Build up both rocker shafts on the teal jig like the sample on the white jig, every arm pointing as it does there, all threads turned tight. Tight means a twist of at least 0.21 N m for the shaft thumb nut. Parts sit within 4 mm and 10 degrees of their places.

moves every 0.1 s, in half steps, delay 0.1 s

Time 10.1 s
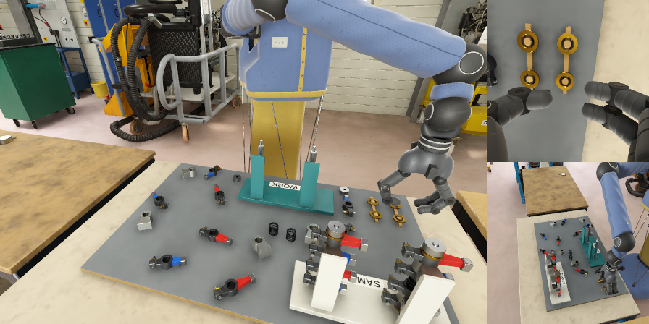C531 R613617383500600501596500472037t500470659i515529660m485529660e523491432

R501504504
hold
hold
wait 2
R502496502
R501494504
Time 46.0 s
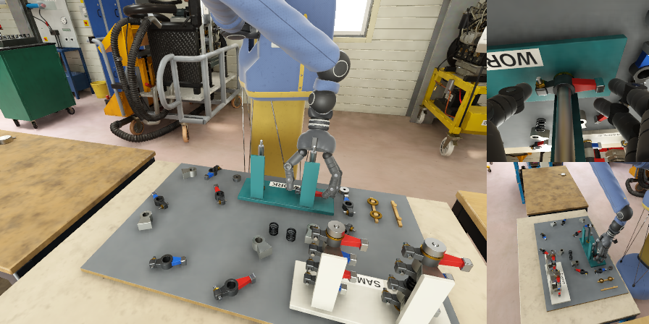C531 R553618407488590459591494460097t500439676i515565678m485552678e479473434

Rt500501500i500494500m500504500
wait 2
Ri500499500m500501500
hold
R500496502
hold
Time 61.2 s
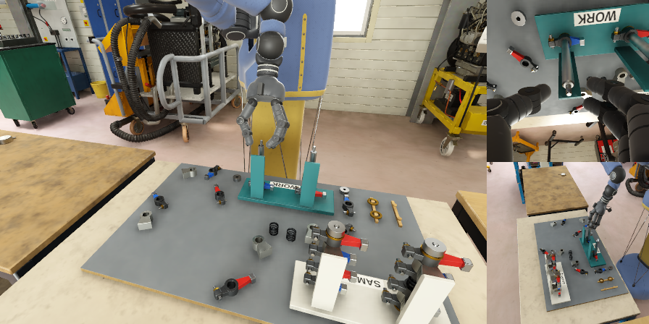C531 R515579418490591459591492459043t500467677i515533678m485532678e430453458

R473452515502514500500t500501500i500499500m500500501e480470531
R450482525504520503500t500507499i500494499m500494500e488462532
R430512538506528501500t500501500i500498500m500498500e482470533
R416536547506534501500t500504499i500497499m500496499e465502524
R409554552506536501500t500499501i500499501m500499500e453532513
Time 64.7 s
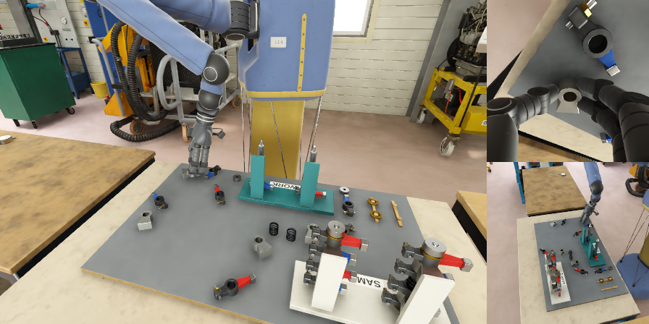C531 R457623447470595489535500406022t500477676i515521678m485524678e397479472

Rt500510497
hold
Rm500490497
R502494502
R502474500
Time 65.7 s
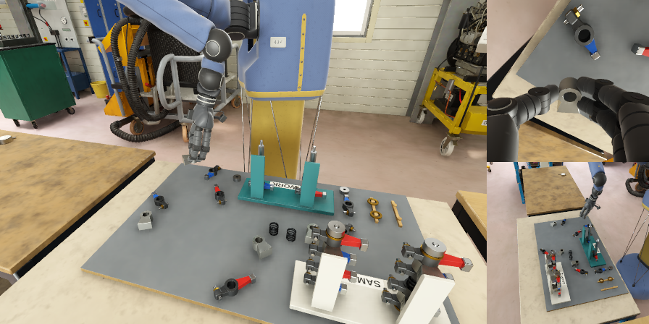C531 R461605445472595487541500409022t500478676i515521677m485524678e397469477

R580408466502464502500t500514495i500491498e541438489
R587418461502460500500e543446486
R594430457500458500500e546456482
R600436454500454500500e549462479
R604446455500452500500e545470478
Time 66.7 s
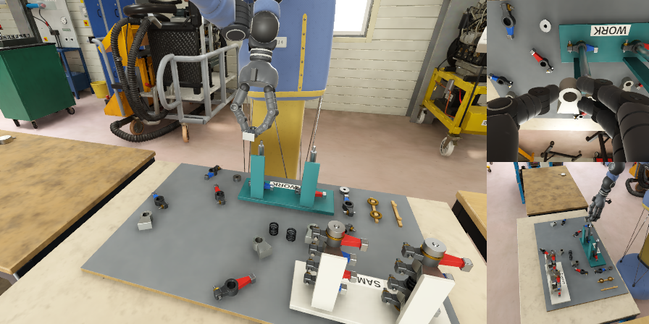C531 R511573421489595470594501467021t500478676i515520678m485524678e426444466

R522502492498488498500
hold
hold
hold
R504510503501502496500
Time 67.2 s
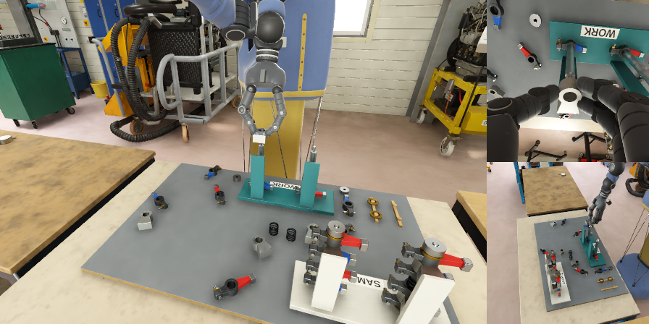C531 R515574420492595469597500475021t500478676i515520678m485524678e428445464

R502522502503504494500
R500524502
R502520502
R504518503
R504518503
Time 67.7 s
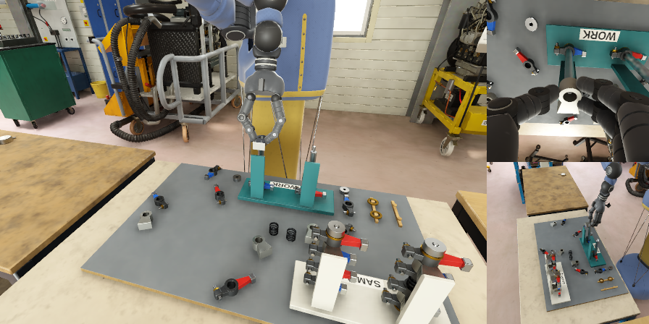C531 R515580420494596471596498473021t500478676i515520678m485524678e426449462

R502516502
R502518502i500493497m500486495e499512494
R503520505
R503524505
R504540503
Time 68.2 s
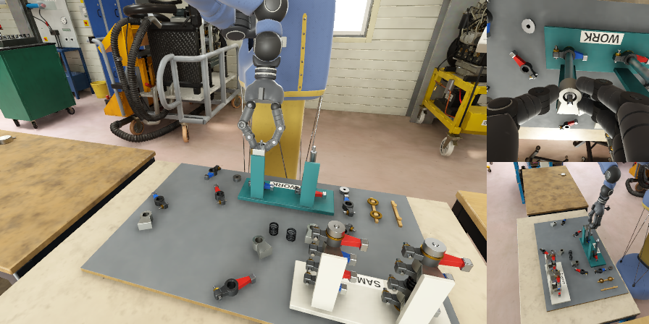C531 R515586420494595471596498473021t500478676i515519677m485524678e427452459

R503558505
R503570505e505550474
R503574505e507550475
R503568505e506552477
R503564505e502552480
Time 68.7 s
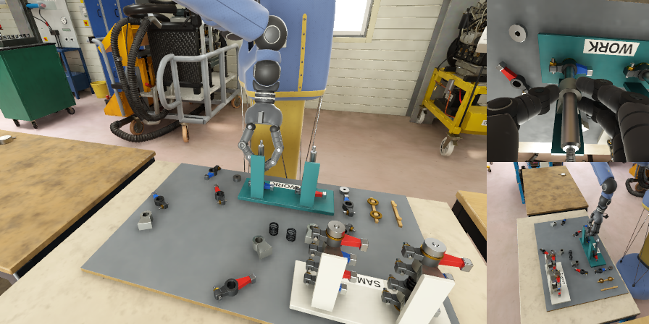C531 R515604419494596471596498473021t500478676i515519677m485524678e430463453

R503546505
R503528505
R503512505
hold
hold
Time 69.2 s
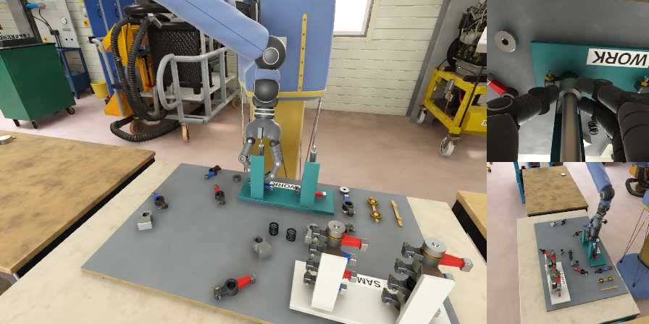C531 R515613419494595471596498473021t500478676i515519677m485523678e431471449

Rt500507498i500497499m500493498
Rt500500499i500499500m500499500
R503498505t500498500i500502500m500501500
Rt500497500i500503500m500503500
R502498502t500497500i500504500m500503500
hold
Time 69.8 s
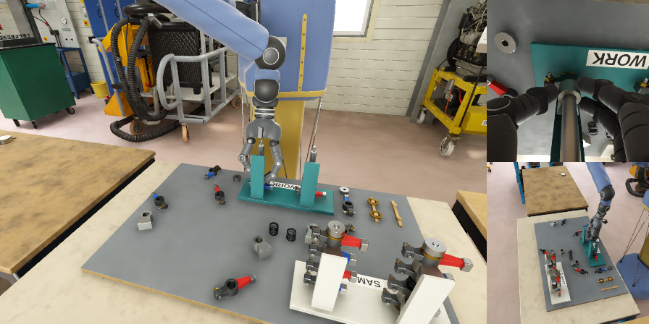C531 R516613420494595471596498473026t500475676i515521677m485526678e431472449

hold
Rt500498500i500502500m500499500
Ri500502500
Ri500502500
hold
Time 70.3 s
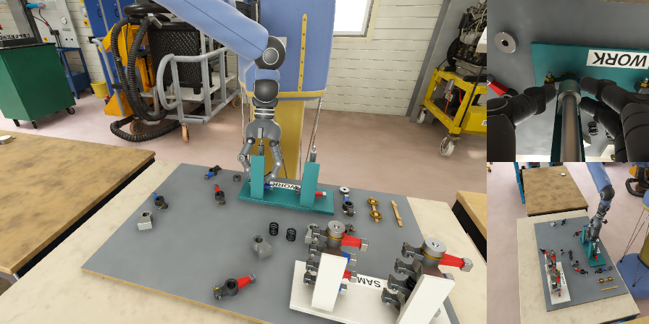C531 R516613420494595471596498473031t500472676i515525677m485527678e431472449

hold
Ri500501501
R502486502t500498500i500503501m500502500
R502464502
R502438502i500502500e488462520
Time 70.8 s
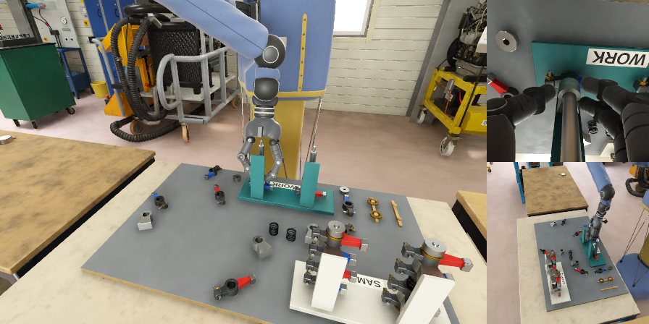C531 R515611420494595471596498473033t500471676i515527678m485527678e431471450

R502416502e487444528
R504396501e483436535
R504386501500502500500e484434542
R500384500e479434547
R496386499e477440548
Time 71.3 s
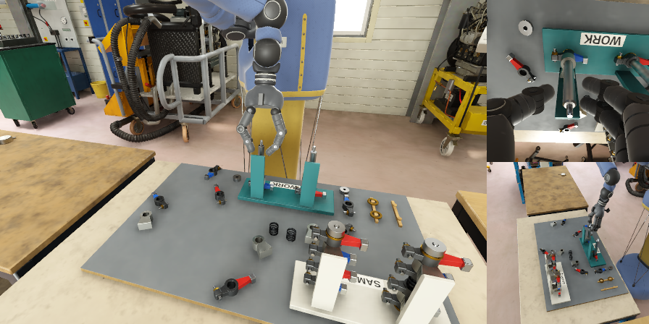C531 R515585420494595470596497472036t500470676i515528678m485528678e428455458

R483406495502496502500e464458548
R464432487502492502500e452480548
R437464476500490502500e431504550
R413492467500486502500e415528553
R399514465500484502500e406548554
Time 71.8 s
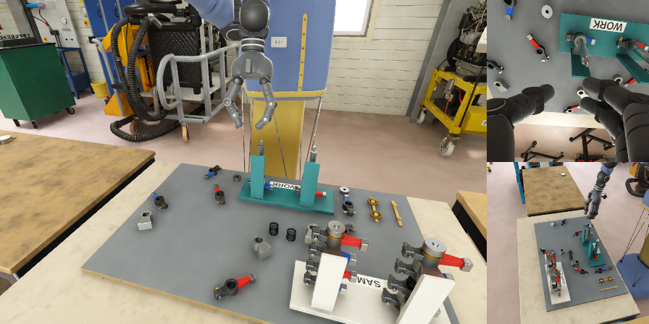C531 R504567415495595470598498479036t500470676i515528678m485528678e416445472

R397530464498482502500e411556552
R399542465498482502500e420560548
R403550465498484502500e428562545
R405556466498484502500e435564543
R404558468498484502500e441564542
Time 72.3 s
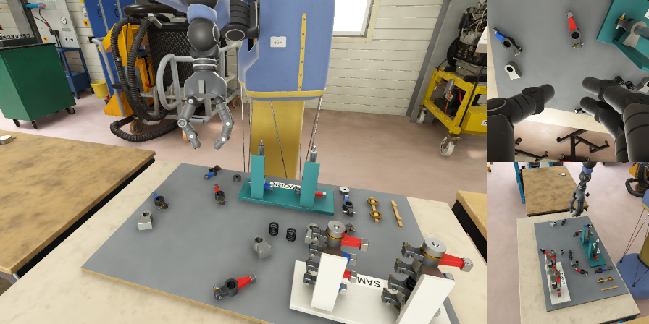C531 R476578404500595470600498496036t500470676i515528678m485528678e394459486

R406560468498484502500e450560537
R408564468498484502500e454558536
R410566469498486502500
R412568469498486502500
R414568470498486502500e474550519
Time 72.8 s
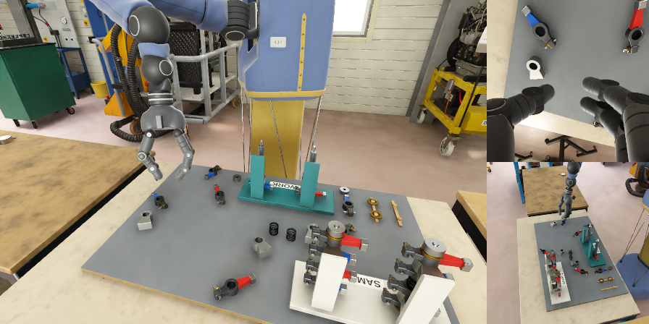C531 R451597394504595470599499511036t500470676i515528678m485528678e381474495

R422566473498486502500e481538515
R439556480498488502500e486540508
R460542486498494502500e484548509
R479526494498498502500e489542504
R492508499
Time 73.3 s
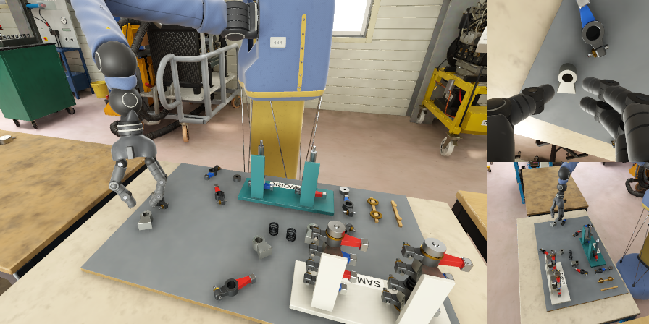C531 R433613388507595469598499521036t500470676i515528678m485528678e375486499

hold
R504496503
hold
R504510501
R506530499500502500500e500536490
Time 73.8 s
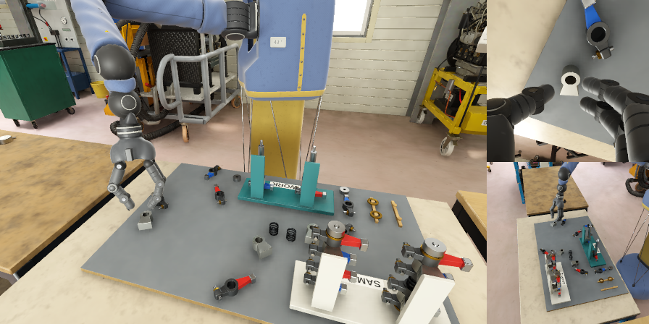C531 R433613387507595469598500521036t500470676i515528678m485528678e375488499

R506542499e498554489
R504540503e497552493
R504524503e496538499
R504508503
hold
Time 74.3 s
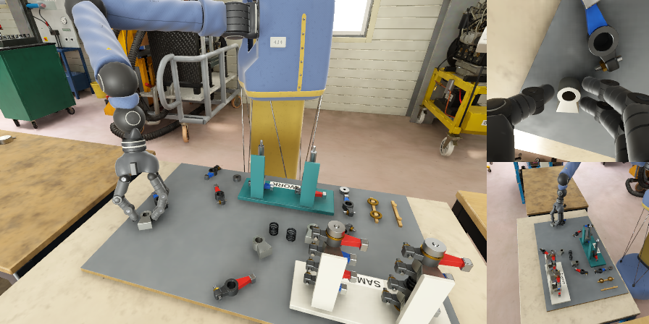C531 R434623387506595469598500520036t500470676i515528678m485528678e374498498

hold
hold
Rt500508500i500492500m500491500
Rt500512500i500488500m500488500
Rt500512500i500488500m500488500
Rt500501499i500500499m500499499
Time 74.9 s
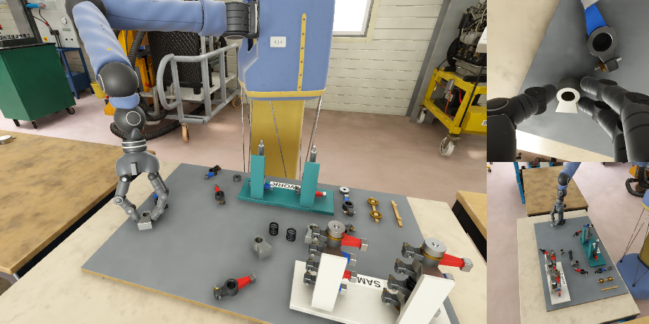C531 R434623387507595469598500520026t500475677i515524678m485523679e374498498

Rt500505496i500500498m500494496
Rt500511494i500496497m500490495
Rt500510496m500491496
R502496502t500511497i500494498m500489497
hold
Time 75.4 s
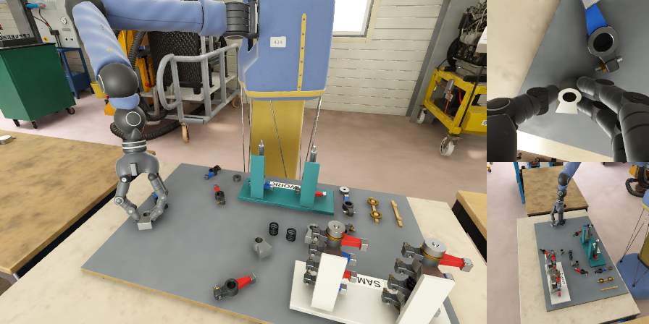C531 R434623387507595469598500520022t500477675i515521677m485523678e374498498

Rt500508498i500496499m500491498
Rm500491497
R502484502
R504464503
R514440503500502500500
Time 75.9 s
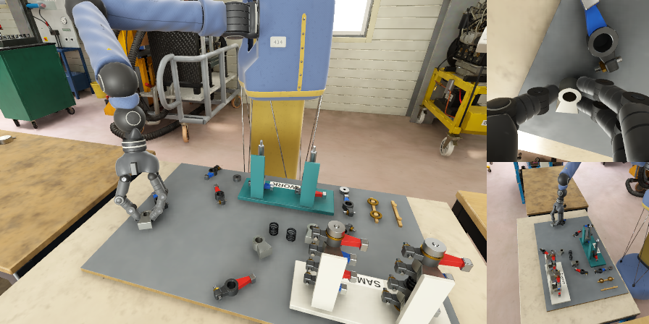C531 R434622387507595469598500520022t500477676i515521677m485523678e374498498

R527420507500504500500
R549408509500506500500t500510497i500495499m500490497e510464492
R575408512500508500500t500511495i500494498m500488496e518458479
R593416514502508500500t500513495i500493498m500487496e527462464
R603426517502510500500e535462456
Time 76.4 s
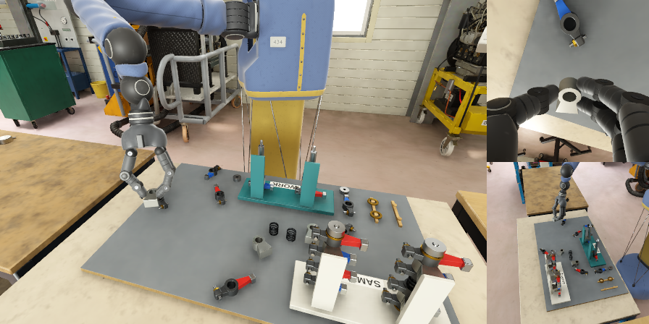C531 R444602389506595468599500516022t500477676i515521677m485523678e375490498

R606434518500512500500e542460449
R610440519500512500500e547462444
R614446520500512500500e554460439
R618452520502510500500e563458435
R616458522502510500500e567460435
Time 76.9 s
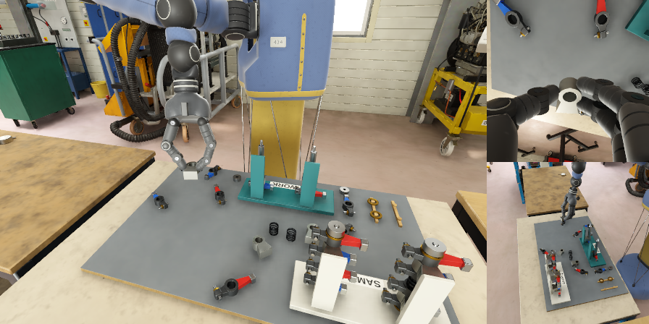C531 R472585394502595467600500505022t500478676i515521677m485523678e387478484

R618460520500512500500e573464434
R620462521500512500500e580464434
R620466523500512498500e588464435
R622470523500512498500e593468436
R622474523500512500500e601470438
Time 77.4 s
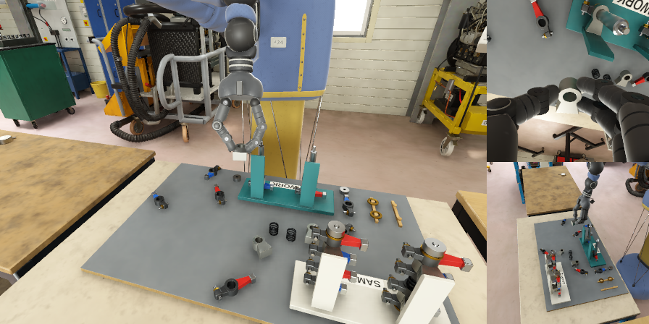C531 R504575400498595468600500494022t500478676i515521677m485523678e410466465

R624478521500512500500e607472441
R622482523500512500500e610476445
R620488523500512498500e616462457
R612496521500512498500e622446470
R592504519500508500500e609444484
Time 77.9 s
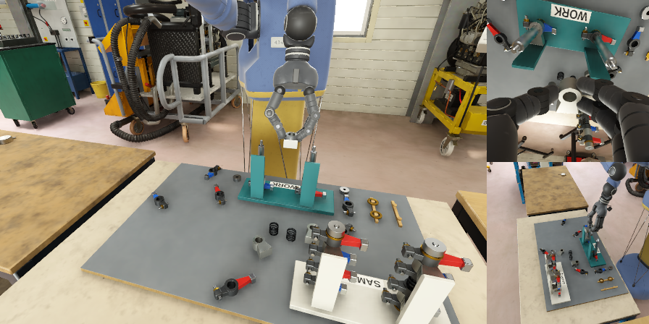C531 R537571406494595468598500482022t500478676i515521677m485523678e443455450

R561516513500504500500e575468490
R529514508500504498500e532496492
R510506502
hold
hold
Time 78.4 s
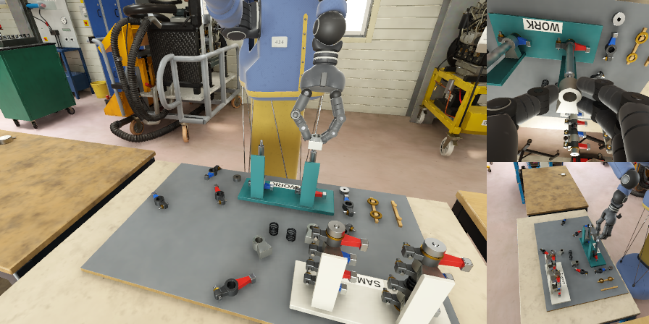C531 R551574409492595469597500476022t500478676i515521677m485523678e461447447

R503498505500498500500
hold
hold
R502510502
R501522504500502498500
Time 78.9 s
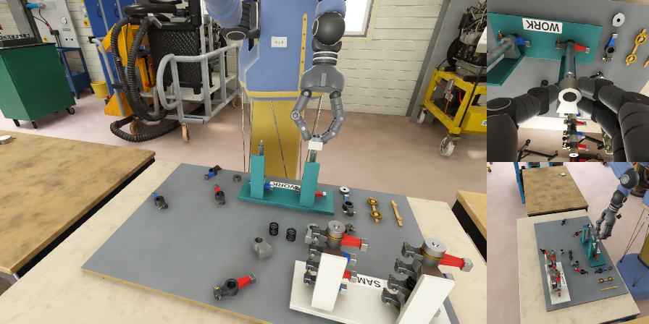C531 R551574409493595469597500477022t500478676i515521677m485523678e461447447

R501524504
R502520502
R504518503
R504518503
R502518502
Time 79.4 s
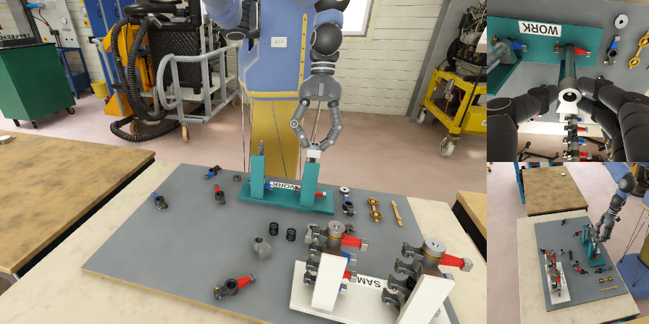C531 R551581409493595469597499476021t500478676i515520677m485523678e461452445

R502516502e501512494
R504518503e503512494
R504524503
R502542502
R501558504
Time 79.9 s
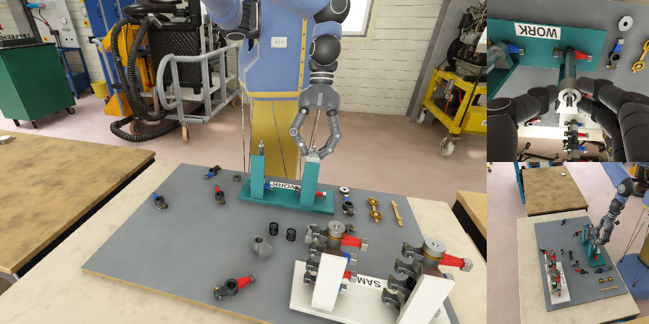C531 R551587409493595469597499476021t500478676i515520677m485523678e462456443

R504570503t500512496i500495499m500486495e508550477
R504572503e508548479
R503570505e506550481
R501562504
R501544504
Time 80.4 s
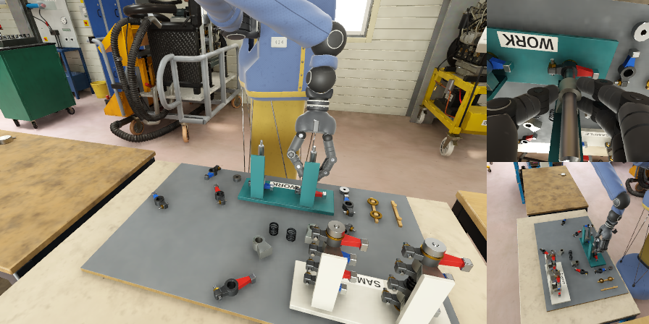C531 R551606409493595470597499476021t500477676i515520677m485523678e466468438

R501528504
R503512505
hold
hold
R501498504500492500500
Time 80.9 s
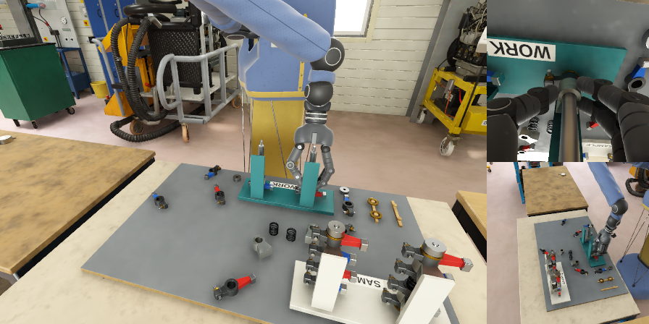C531 R551613409493595469597499476021t500477676i515520677m485523678e467474436

R501498504500486500500
R501498504500490500500
hold
hold
Rt500509497i500496499m500490497
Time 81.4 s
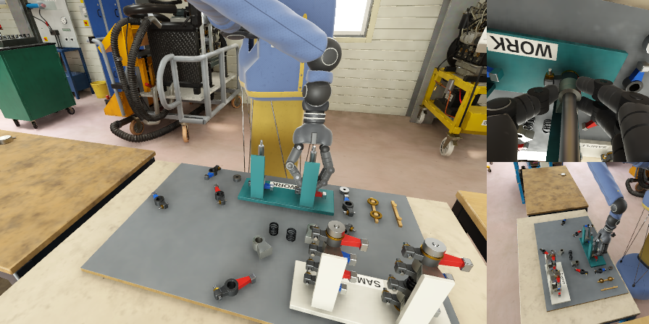C531 R551613409495595469598499482021t500477676i515520677m485523678e465474436

Rt500503499i500499500m500496499
Rt500499500i500501500m500501500
Rt500498500i500502500m500502500
R502500502t500497500i500503500m500503500
Ri500503500
hold
Ri500503500
R502496502t500499500
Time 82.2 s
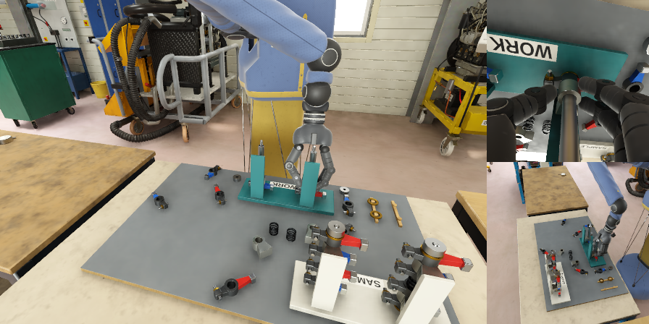C531 R551614409496595469598499482029t500474676i515524678m485526678e465474436

hold
Ri500501500
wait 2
R502476502t500491501i500509501m500508500
R502450502t500483501i500518501m500517500e490466512
R502424502t500475500i500525500m500524500e486446520
R504404501t500473500i500528500m500527500e481438525
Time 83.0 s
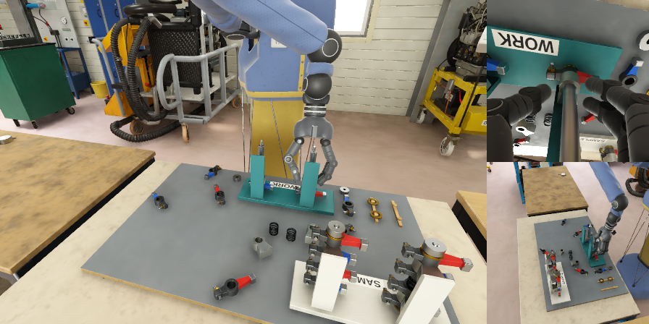C531 R551604409496595469598499483059t500458677i515540679m485540679e463467439

R504388501t500479499i500522499m500522499e478432530
R502390502e482436531
R502404500502498500500e482446529
R503428494504496501500t500498500i500502500m500502500
R508454477510484500500
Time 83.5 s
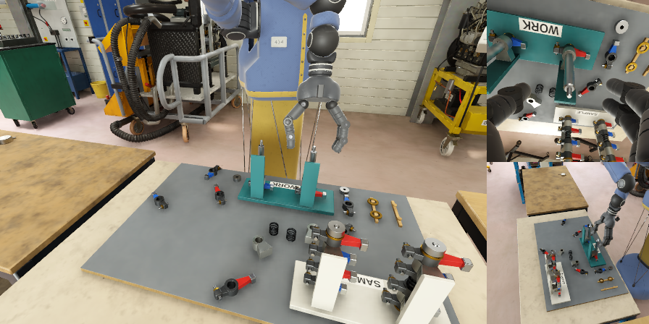C531 R551579409496595469599499484101t500438676i515561678m485561678e459452446

R516480458516470499500e483504503
R522508437525456499500e507512493
R527526422533446500500e535526478
R530540418534444502500e568538464
R531550422531444506500
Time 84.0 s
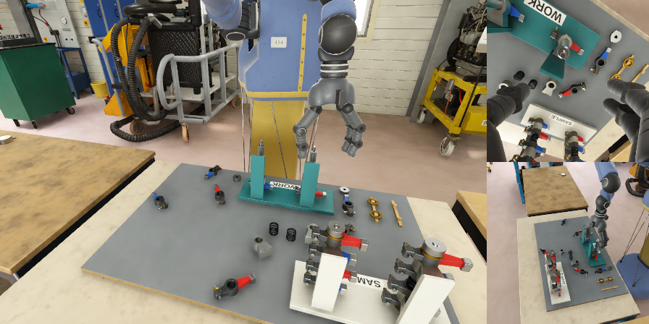C531 R557579394503600492598498521102t500437676i515562678m485562678e461452445

R527556430527448509500
R525558442521456510500e612576456
R522560449517460509500e606598457
R516572456516464511500e622590468
R518584461514468513500e640580482
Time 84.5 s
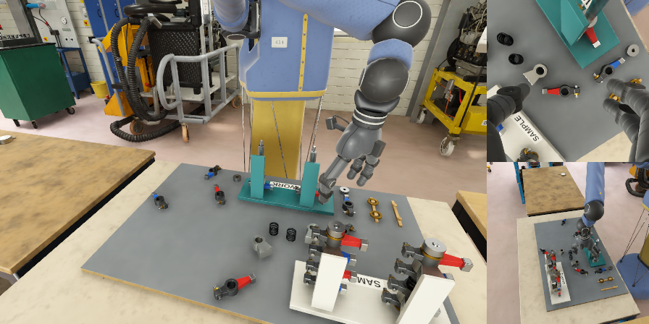C531 R563596376494598517579495561102t500437676i515562678m485562678e490469434

R517580473508476512500
R511566486503486507500
R501540496499494504500
R498514502
hold
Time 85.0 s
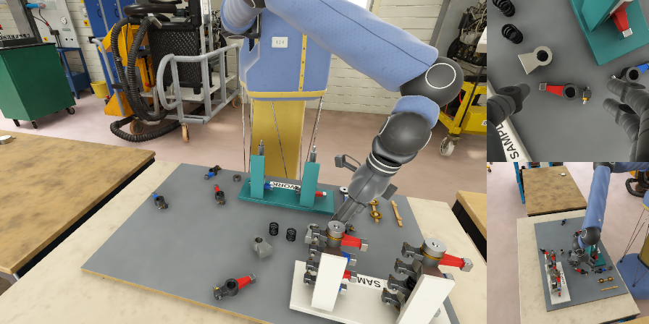C531 R566613370485596522569495572102t500437676i515562678m485562678e514484432

R501498504
hold
R500510502
R497530506
R497544507498500500500
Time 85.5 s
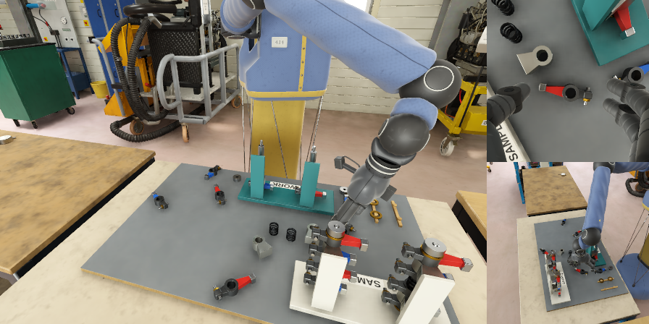C531 R566615370484597521569496572102t500437676i515562678m485562678e514485432

R499544504
R502530502
hold
hold
R502496502
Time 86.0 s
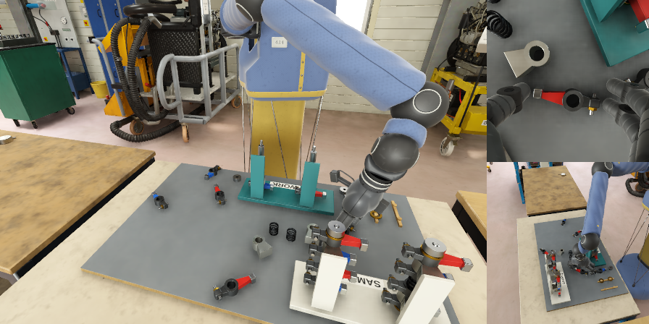C531 R565624371485597520569496572102t500437676i515562678m485562678e514491430

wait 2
Rt500505500i500497500m500496500
Rt500513500i500488500m500488500
Ri500488500m500488500
Ri500488500m500489500
Rt500499500i500501500m500497500
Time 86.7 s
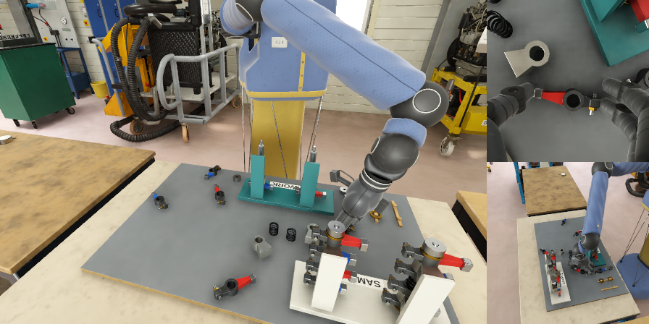C531 R565624371485597520569496572088t500444677i515554678m485556678e513491430

Rt500505500i500499500m500492500
Rt500511500i500496500m500488500
hold
Rt500516499i500490499m500484499
Rt500516498i500492499m500482499
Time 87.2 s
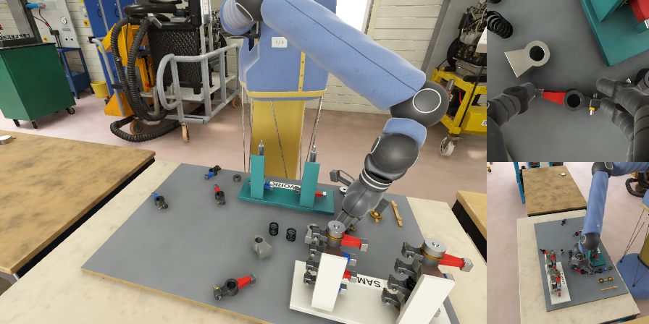C531 R565624371485597520569496572083t500445677i515547678m485556678e513491430

Rt500516498i500493499m500481498
R502494502m500480498
R502480502
R502458502
R502432502
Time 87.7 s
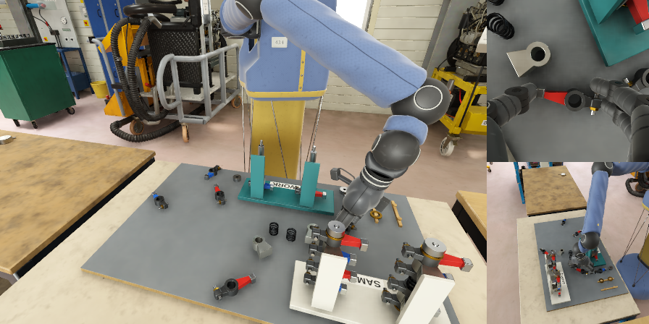C531 R565621371485597520569496572078t500447677i515539677m485557678e513490431

R502410502500498500500e508448510
R499394504500496500500e510434514
R497384507502494500500e505428519
R484384519502478500500
R469392535500456500500
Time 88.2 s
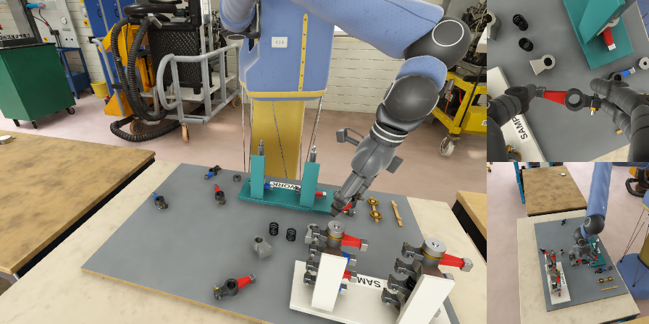C531 R564595372484597519565496575078t500447677i515539677m485557678e511473434

R454412548500438502500
R446428559502426502500
R445446563502422500500e451408542
R443460563502422500500e445416545
R441470564502422500500e424446535
